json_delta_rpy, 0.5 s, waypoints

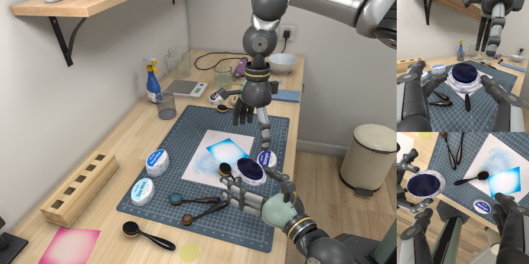R 405 -343 952, 8 10 -99, -17 -98 -11, 120, tips 0 -70 145, 23 67 146, 0 68 146, -23 68 146. L 472 -241 903, 1 -100 0, -100 -1 -1, 61, tips 0 43 145, 23 -78 145, 0 -36 146, -23 -77 145. Camera 758 122 1393, -31 -73 -61, -90 43 -7

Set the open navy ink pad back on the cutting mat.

{"right": {"position": {"x": 62.2, "y": 81.0, "z": 52.7}, "rotation": {"roll": -5.3, "pitch": 4.6, "yaw": 9.7}, "thumb": {"thumb_x": 0.0, "thumb_y": 0.1, "thumb_z": 0.1}, "index": {"index_x": 0.0, "index_y": -0.9, "index_z": 0.2}, "middle": {"middle_x": 0.0, "middle_y": -0.1, "middle_z": 0.1}, "ring": {"ring_x": 0.0, "ring_y": -0.1, "ring_z": 0.1}}, "left": {"position": {"x": 0.0, "y": 1.0, "z": 0.2}, "grip": 0.37, "thumb": {"thumb_x": 0.0, "thumb_y": -16.8, "thumb_z": -2.6}, "index": {"index_x": 0.0, "index_y": -0.1, "index_z": 0.0}, "middle": {"middle_x": 0.0, "middle_y": 26.4, "middle_z": -6.1}, "ring": {"ring_x": 0.0, "ring_y": -0.1, "ring_z": -0.1}}}
